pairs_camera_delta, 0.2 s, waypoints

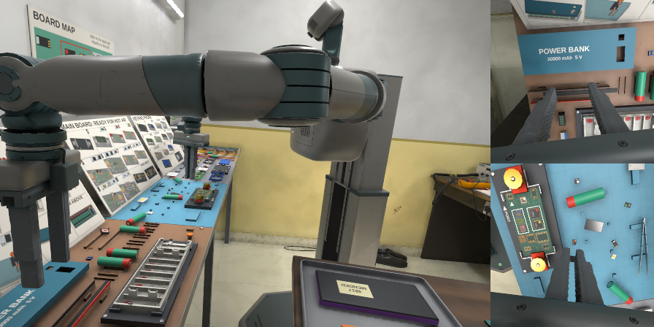R -211 47 1032, -8 97 22, -93 -15 34, 9. L -294 152 403, -7 97 21, -4 -22 98, 50. Base. Camera 352, 7 -97 -21

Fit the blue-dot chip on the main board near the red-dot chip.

R: position x=+47 y=+15 z=-53 rotation rx=+0.7 ry=-8.3 rz=-1.9 grip=-9 | L: position x=+0 y=+1 z=+0 | base forward=+0 left=+0 turn_left=+0.0
